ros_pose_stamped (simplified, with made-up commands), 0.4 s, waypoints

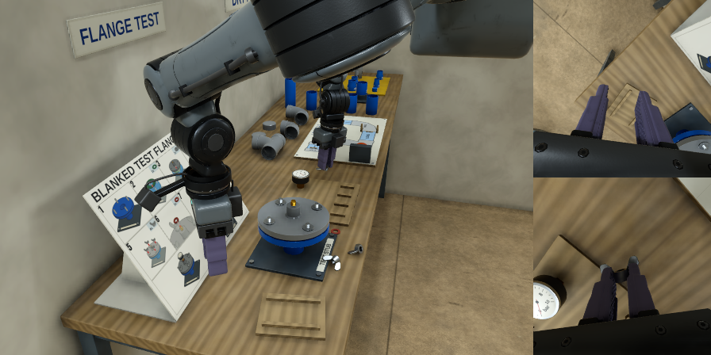R 304 -325 53, 11 -6 -99, -61 -79 -2, 18. L 336 399 215, 0 0 -100, 56 -83 0, 35. Base. Camera 74 893 636, 29 -84 -45, -95 -32 -3
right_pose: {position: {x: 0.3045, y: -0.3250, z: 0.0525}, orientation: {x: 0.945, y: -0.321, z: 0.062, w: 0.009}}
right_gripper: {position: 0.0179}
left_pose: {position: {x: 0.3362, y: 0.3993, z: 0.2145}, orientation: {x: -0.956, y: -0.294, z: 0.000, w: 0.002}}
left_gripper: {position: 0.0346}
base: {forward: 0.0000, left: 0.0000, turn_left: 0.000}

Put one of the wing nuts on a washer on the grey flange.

right_pose: {position: {x: 0.2958, y: -0.2496, z: 0.0944}, orientation: {x: 0.948, y: -0.310, z: 0.068, w: 0.013}}
right_gripper: {position: 0.0002}
left_pose: {position: {x: 0.3363, y: 0.3995, z: 0.2146}, orientation: {x: -0.956, y: -0.294, z: 0.000, w: 0.002}}
base: {forward: 0.0001, left: 0.0002, turn_left: 0.000}
